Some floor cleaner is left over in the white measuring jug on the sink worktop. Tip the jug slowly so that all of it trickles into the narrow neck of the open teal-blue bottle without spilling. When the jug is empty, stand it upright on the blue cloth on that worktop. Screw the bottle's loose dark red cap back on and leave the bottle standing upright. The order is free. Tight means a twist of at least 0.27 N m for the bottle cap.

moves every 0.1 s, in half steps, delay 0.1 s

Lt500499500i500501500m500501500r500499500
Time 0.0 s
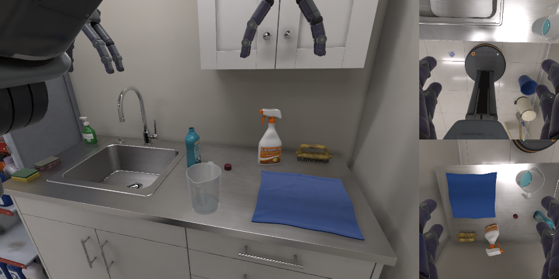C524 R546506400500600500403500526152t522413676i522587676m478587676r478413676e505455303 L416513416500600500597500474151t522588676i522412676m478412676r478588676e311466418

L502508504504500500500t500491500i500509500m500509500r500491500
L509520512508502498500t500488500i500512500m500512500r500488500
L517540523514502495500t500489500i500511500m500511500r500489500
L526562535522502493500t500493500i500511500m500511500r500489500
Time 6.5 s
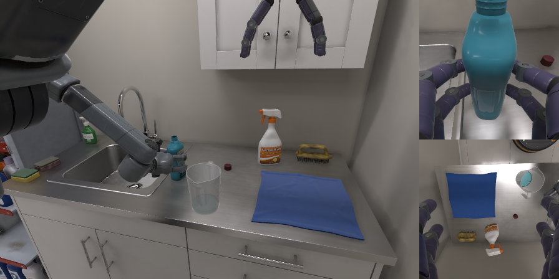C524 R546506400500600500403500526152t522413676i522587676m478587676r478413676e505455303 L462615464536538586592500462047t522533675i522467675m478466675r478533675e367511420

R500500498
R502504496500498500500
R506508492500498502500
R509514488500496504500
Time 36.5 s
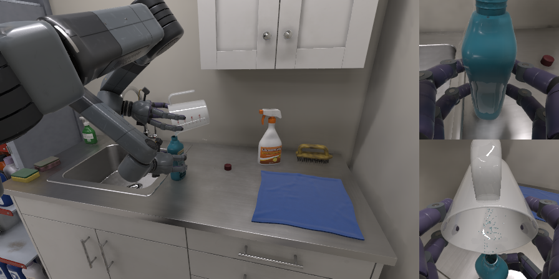C524 R468569467593529522523501403101t522440676i522560676m478561676r478440676e471491391 L462615464536538586592500462047t522533675i522467675m478466675r478533675e367511420

Ri502463496m502463497r502538496
Ri502463496m502463497r502538496
Ri502463496m502463497r502538496
Ri502463496m502463497r502538496
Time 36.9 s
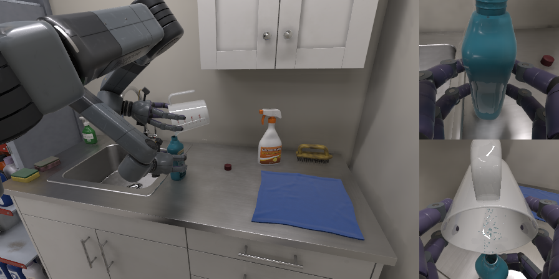C524 R468569467593529522523501403101t522440676i522560676m478561676r478440676e471491391 L462615464536538586592500462047t522533675i522467675m478466675r478533675e367511420

Ri502463496m502463497r502538496
R500498500500500500500i502463496m502463497r502538496
R504496502498500506500i502463496m502463497r502538496
R510496502497500512500i502463496m502463497r502538496
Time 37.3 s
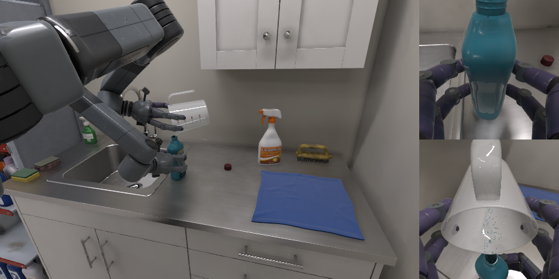C524 R468569467593530522523500403101t522440676i522560676m478561676r478440676e471491391 L462615464536538586592500462047t522533675i522467675m478466675r478533675e367511420

R520494503495500520500i502463496m502463497r502538496
R526492505493500528500i502463496m502463497r502538496
R530492505491498534500i502463496m502463497r502538496
R536496506491498534500i502463496m502463497r502538496
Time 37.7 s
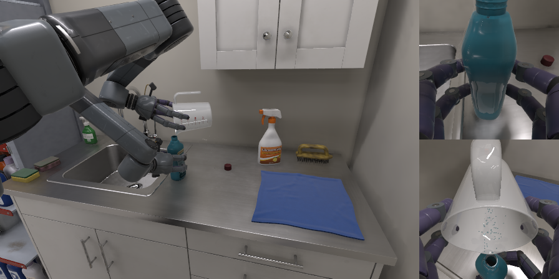C524 R471568468588544520523500403101t522440676i522560676m478561676r478440676e479489387 L462615464536538586592500461047t522533675i522467675m478466675r478533675e367511420

R540498510491496534500i502463496m502463497r502538496
R543502512491494534500i502463496m502463497r502538496
R547504512491492534500i502463496m502463497r502538496
R549506514491490534500i502463496m502463497r502538496
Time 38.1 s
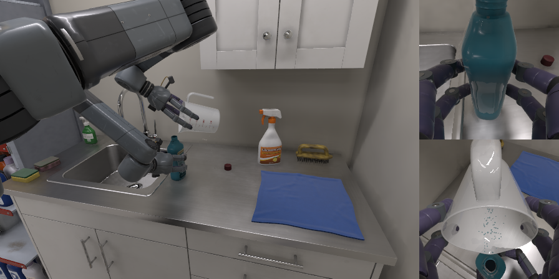C524 R479569470572567519526499403101t522440676i522560676m478561676r478440676e492489378 L462615464536538586592500461047t522533675i522467675m478466675r478533675e367511420

R547508516491490532500i502463496m502463497r502538496
R547510514489490532500i502463496m502463497r502538496
R547512512489488532500i502463496m502463497r502538496
R552514504489486530500i502463496m502463497r502538496
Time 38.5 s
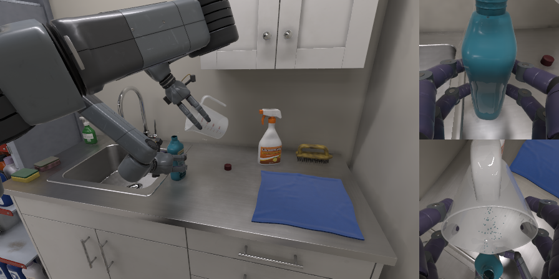C524 R490572473549586517534499406101t522440676i522560676m478561676r478440676e504494368 L462615464536538586592500461047t522533675i522467675m478466675r478533675e367511420

R560516487489484528500i502463496m502463497r502538496
R569518471487480527500i502463496m502463497r502538496
R576518457487476525500i502463496m502463497r502538496
R580520448489474522500i502463496m502463497r502538496
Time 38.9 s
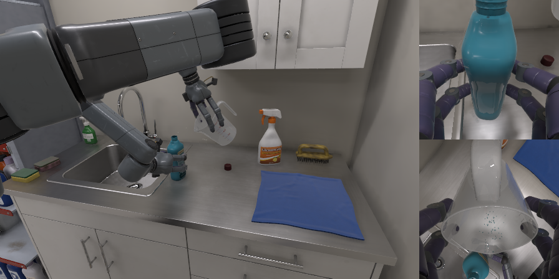C524 R501576471530594514545499411101t522440676i522560676m478561676r478440676e510498361 L462615464536538585592500461047t522533675i522467675m478466675r478533675e367511420

R580520444487474521500i502463496m502463497r502538496
R578522443485474521500i502463496m502463497r502538496e522514459
R576520445483474521500i502463496m502463497r502538496
R574520445483472519500i502463496m502463497r502538496
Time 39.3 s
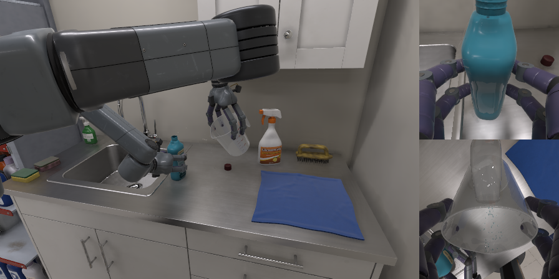C524 R520582457509599507564499423101t522440676i522560676m478561676r478440676e518504347 L462615464536538586592500462047t522533675i522467675m478466675r478533675e367511420

R572522445483472519500i502463496m502463497r502538496
R572524441481474517500i502463496m502463497r502538496
R570522441479474515500i502463496m502463497r502538496
R568522441479472513500i502463496m502463497r502538496
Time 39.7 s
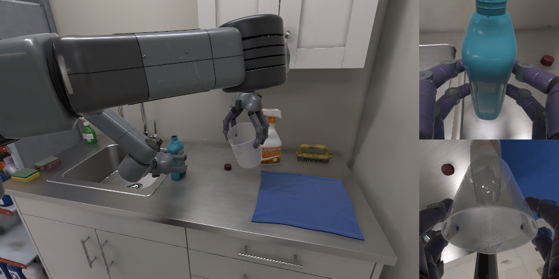C524 R534586446496600495577500436101t522440676i522560676m478561676r478440676e519507346 L462615464536538586592500461047t522533675i522467675m478466675r478533675e367511420

R563524439479472513500i502463496m502463497r502538496
R563524437476474511500i502463496m502463497r502538496
R563524435476474511500i502463496m502463497r502538496
R561524439478474509500i502463496m502463497r502537496
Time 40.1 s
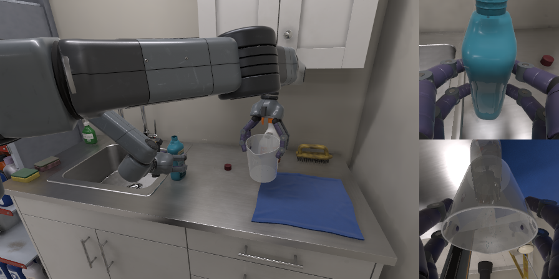C524 R548592432488597477589500454101t522440676i522560676m478561676r478440676e517511350 L462615464536538586592500461047t522533675i522467675m478466675r478533675e367511420

R554530446480478507500i502463496m502463497r502537496
R542536454484484503500i502463496m502463497r502538496
R531540467492490500500i502463496m502463497r502538496
R521540479496494500500i502463496m502463497r502538496
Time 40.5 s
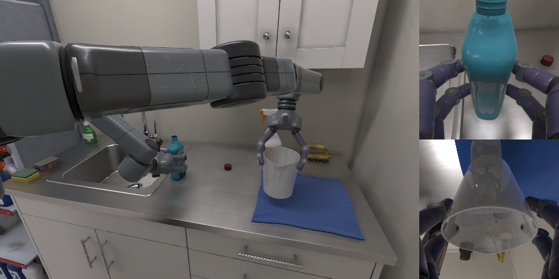C524 R561600419487591461595500469101t522440676i522560676m478561676r478440676e513518357 L462615464536538586592500461047t522533675i522467675m478466675r478533675e367511420

R512536489i502463496m502463497r502537496
R504526496i502463496m502463497r502537496
R502514498i502463496m502463497r502538496
R500506500i502463496m502463497r502538496
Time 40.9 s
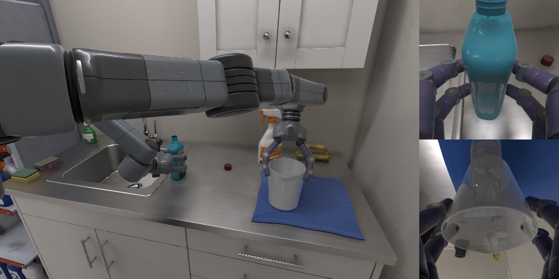C524 R563606416487590459596501471101t522440676i522560676m478561676r478440676e511521360 L462615464536538586592500461047t522533675i522467675m478466675r478533675e367511420

Ri502463496m502463497r502538496
Ri502463496m502463497r502537496
Ri502463496m502463497r502537496
Ri502463496m502463497r502538496
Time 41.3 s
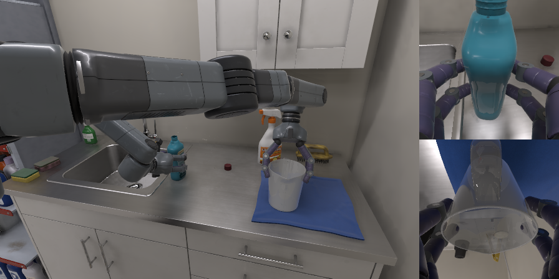C524 R563607416488591460596500471101t522440676i522560676m478561676r478440676e511522360 L462615464536538586592500461047t522533675i522467675m478466675r478533675e367511420

Ri502463496m502463497r502538496
Rt500519499i501472498m501472499r501529498
Rt500506500i500490500m500490500r500510500
Rt500499500i500501500m500501500r500499500
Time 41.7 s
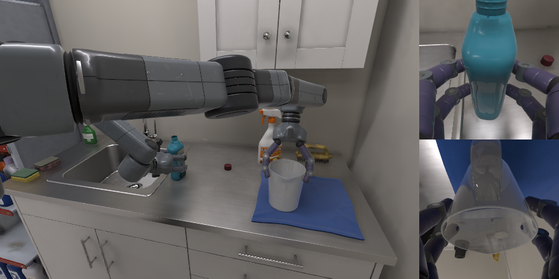C524 R563607416488591459596500471101t522440676i522560676m478561676r478440676e511522360 L462615464536538586592500461047t522533675i522467675m478466675r478533675e367511420

Rt500498500i500502500m500502500r500498500
Rt500497500i500503500m500503500r500497500
Rt500496500i500504500m500504500r500497500
Rt500489500i500511500m500511500r500489500
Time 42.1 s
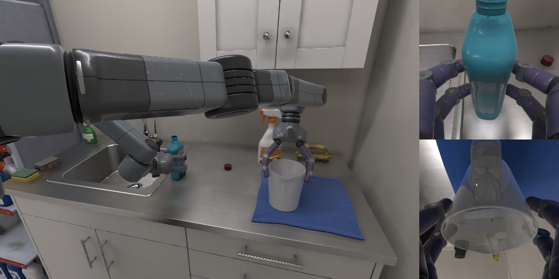C524 R563607416488591460596500471107t522437676i522563676m478564676r478437676e511522360 L462615464536538586592500462047t522533675i522467675m478466675r478533675e367511420

Rt500491500i500509500m500508500r500491500
Ri500505500
Ri500501500
hold
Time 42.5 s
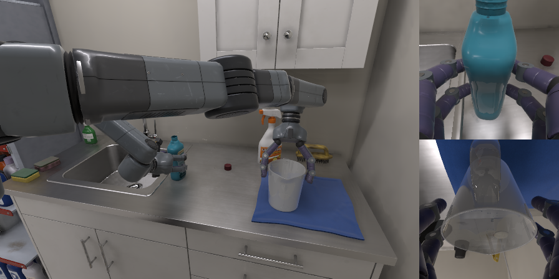C524 R563607416488591460596500471126t522427676i522572676m478572676r478428676e511522360 L462615464536538586592500462047t522533675i522467675m478466675r478533675e367511420

hold
hold
R500486498
R500470498
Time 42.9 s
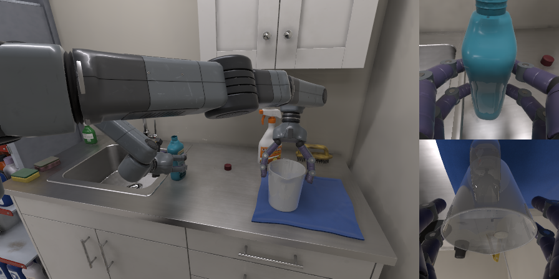C524 R563607416488591460596500471126t522427676i522572676m478572676r478428676e511522360 L462615464536538586592500462047t522533675i522467675m478466675r478533675e367511420

R498452500
R498442500
R498448500
R500462498
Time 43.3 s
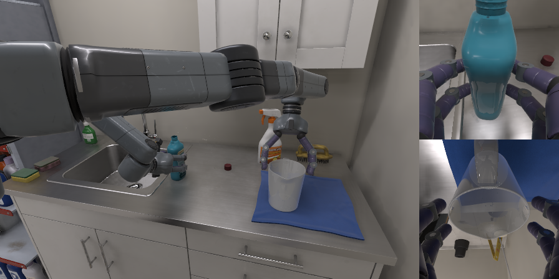C524 R563597416488591460596500471126t522427676i522572676m478572676r478428676e514515356 L462615464536538586592500462047t522533675i522467675m478466675r478533675e367511420

R500478500
hold
hold
hold
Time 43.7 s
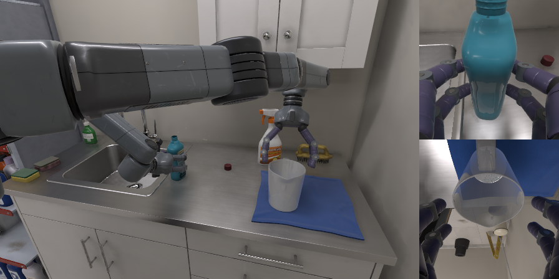C524 R563593416488591460596500471126t522427676i522572676m478572676r478428676e514514356 L462615464536538586592500462047t522533675i522467675m478466675r478533675e367511420

R490498510502498500500t500505500i500496500m500496500r500504500
R479498525506494500500t500513500i500488500m500488500r500512500
R462496546512488497500e506484494
R449494564518482497500t500508500i500488500m500488500r500512500e506478492
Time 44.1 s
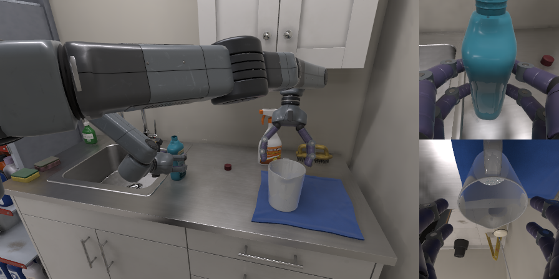C524 R561593419489591461596501473116t522433676i522568676m478568676r478432676e514514356 L462615464536538586592500462047t522533675i522467675m478466675r478533675e367511420

R437492577520478497500i500488500m500488500r500512500
R433494581522478497500t500503500i500488500m500488500r500512500
R431500581522478499500t500505500i500488500m500488500r500512500
R433508577522478499500t500508500i500488500m500488500r500512500
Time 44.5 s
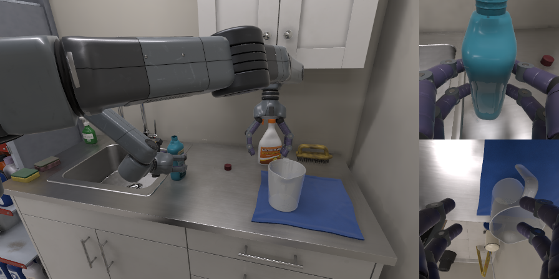C524 R549592435496596473599501488092t522441676i522552676m478553676r478448676e514510355 L462615464536538586592500461047t522533675i522467675m478466675r478533675e367511420

R435526571520480497500t500509500i500488500m500488500r500512500
R435544563518482497500t500510500i500489500m500489500r500511500
R434560557518484499500t500512500i500495500m500495500r500505500
R436566555518484499500t500512500i500496500m500496500r500504500
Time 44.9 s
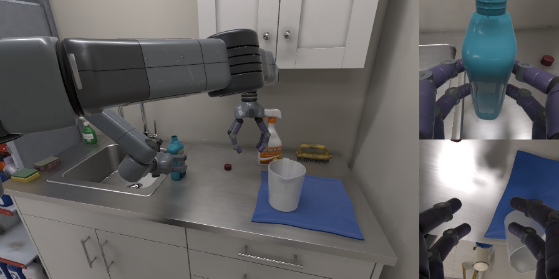C524 R535597451501599487600500504068t522452676i522538676m478539676r478462676e512511359 L462615464536538586592500461047t522533675i522467675m478466675r478533675e367511420

R442568559516486499500t500501499i500496499m500496499r500504499
R447562564516486499500t500502499i500491498m500491498r500509498
R459554570516486499500t500501500i500499500m500499500r500501500
R471544567514488497500t500506500i500497500m500497500r500503500
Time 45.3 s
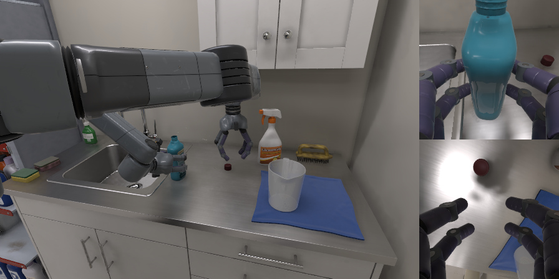C524 R522611465502600498599498515054t522460675i522532675m478532675r478468675e508518365 L462615464536538586592500462047t522533675i522467675m478466675r478533675e367511420

R482530553510492498500t500502501i500504501m500504501r500496501
R491518534508494500500t500501500i500501500m500501500r500499500
R499508516t500501500i500503500m500503500r500497500
Rt500502500i500502500m500502500r500498500
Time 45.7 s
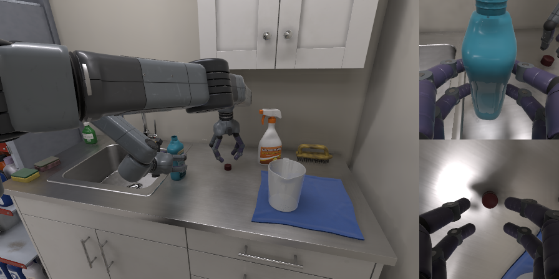C524 R517619478502600506597496522050t522464676i522533676m478533676r478467676e500523373 L462615464536538586592500462047t522533675i522467675m478466675r478533675e367511420

hold
hold
hold
hold
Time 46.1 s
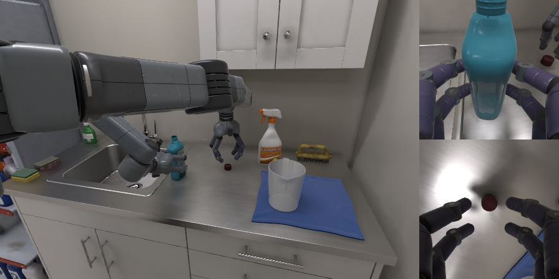C524 R517619478503600506597496522050t522465676i522534676m478534676r478466676e500523373 L462615464536538586592500462047t522533675i522467675m478466675r478533675e367511420

R498512502t500505500i500496500m500496500r500504500
R498526504
R498540506t500505500i500496500m500496500r500504500
R498546506t500505500i500496500m500496500r500504500
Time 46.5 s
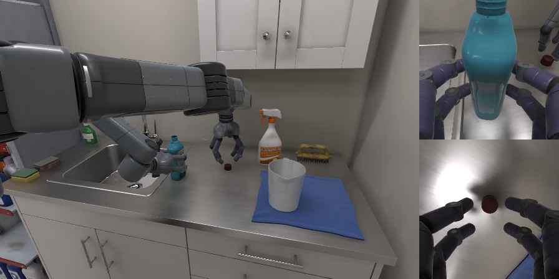C524 R517622478502600506597496522043t522469676i522532676m478532676r478468676e498525374 L462615464536538586592500462047t522533675i522467675m478466675r478533675e367511420

R498544504t500505500i500496500m500496500r500504500
R500534504t500505500i500496500m500496500r500504500
R502522502t500505500i500496500m500496500r500504500
R500512500t500505500i500496500m500496500r500504500
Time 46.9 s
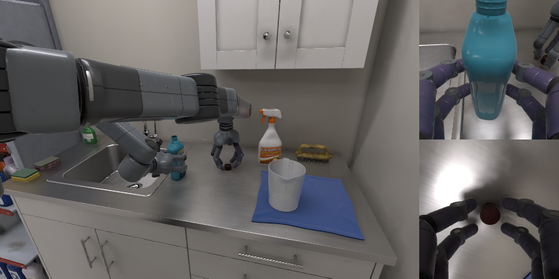C524 R517632479502600506597496522032t522476676i522527675m478527675r478473675e492532378 L462615464536538586592500462047t522533675i522467675m478466675r478533675e367511420

R500504500500500498500t500505500i500496500m500496500r500504500
Rt500505500i500496500m500496500r500504500
Rt500505500i500496500m500496500
Rt500505500i500496500m500496500r500504500
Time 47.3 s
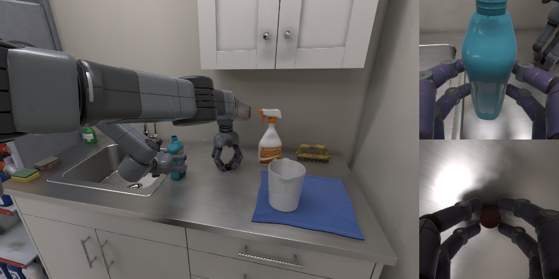C524 R517632479503600506597496522022t522482676i522523675m478523675r478477675e492532378 L462615464536538586592500461047t522533675i522467675m478466675r478533675e367511420

Rt500505500i500496500m500496500
Rt500505500i500496500m500496500r500503500
Rt500505500i500496500m500496500r500503500
Rt500505500i500496500m500496500r500503500
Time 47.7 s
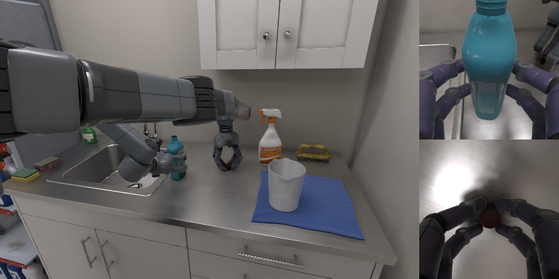C524 R517633480503600506597496522009t522489676i522517675m478517676r478481675e492532378 L462615464536538586592500462047t522533675i522467675m478466675r478533675e367511420

Rt500505500i500496500m500496500r500503500
Rt500503500i500496500m500496500r500503501
Ri500496500m500495500r500503501
Ri500501500m500495500r500504500
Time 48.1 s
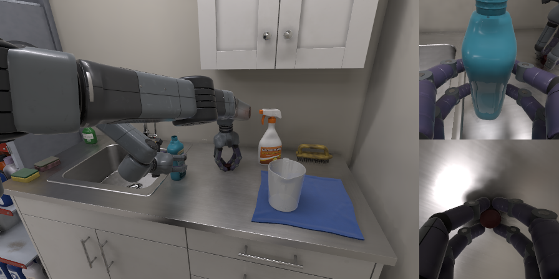C524 R517633480503600506597496522002t522493676i522514676m478515676r478484675e492532378 L462615464536538586592500462047t522533675i522467675m478466675r478533675e367511420

Ri500501500m500494500r500505500
Rm500494499r500505500
Ri500499500m500496499r500501500
R500496498t500505498i500495498m500493497r500505498
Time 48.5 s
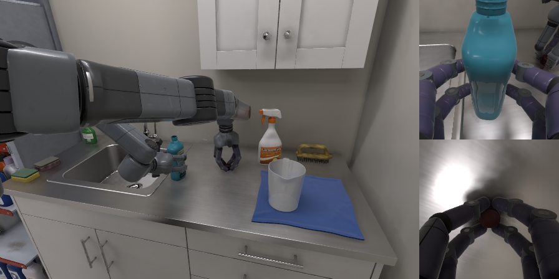C524 R517632480503600506597495522003t523492677i522514676m478512677r478487677e492532378 L462615464536538586592500462047t522533675i522467675m478466675r478533675e367511420

R500486496500498500500t499508496i500490496m500489494r500509495
R496468492500492500500t499510495i500488495m500486493r500512494
R489452486500486500500t499509496i500489496r500511495
R477444479500480500500t499506498i500493498m500492497r500506498
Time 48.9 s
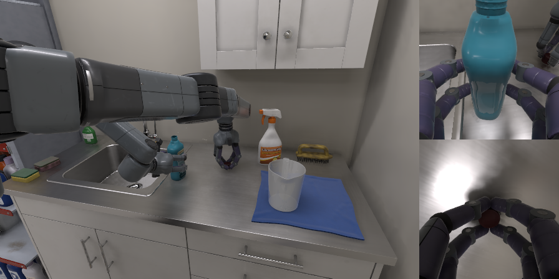C524 R517629479503600506597495525000t523495675i522511675m478509675r478491674e495529376 L462615464536538586592500462047t522533675i522467675m478466675r478533675e367511420

R465444473500472502500m500491497e546452462
R451446472500468502500t499507497i500492497m500490496r500507497e540456464
R443446472498466502500i500490496m500488496r500509497
R443440474498466500500t499508496m500488495r500509496
